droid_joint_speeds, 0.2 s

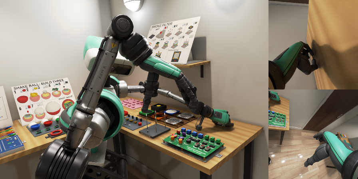R joints -46 77 126 117 104 -113 17, 299 -434 327, 0 -1 -100, 100 0 0, 96, tips 15 -12 123, 21 106 124, 4 106 125, -13 107 122, -28 104 102. L joints 100 23 -99 80 26 -62 25, 732 102 3, 47 60 -65, -79 61 -1, 6, tips 18 -31 106, 18 -62 108, 7 -44 68, -10 -41 60, -22 -40 55. Torso joints 138. Base. Camera 190 -928 486, 5 98 -21, 99 -7 -9

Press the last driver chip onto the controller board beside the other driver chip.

[0.00, 0.00, 0.00, 0.00, 0.00, 0.00, 0.00, 0.00, 0.000, 0.000, 0.000, 0.000, 0.000, 0.000, 0.000, 0.000, 0.000, 0.000, 0.000, 0.000, 0.000, 0.000, 0.000, 0.00, 0.00, 0.00, -0.01, 0.01, 0.00, -0.01, 0.97, 0.000, 0.000, 0.000, 0.000, 0.000, 0.000, 0.000, 0.000, 0.000, 0.000, 0.000, 0.000, 0.000, 0.000, 0.000, 0.000, 0.000, 0.000, 0.00]
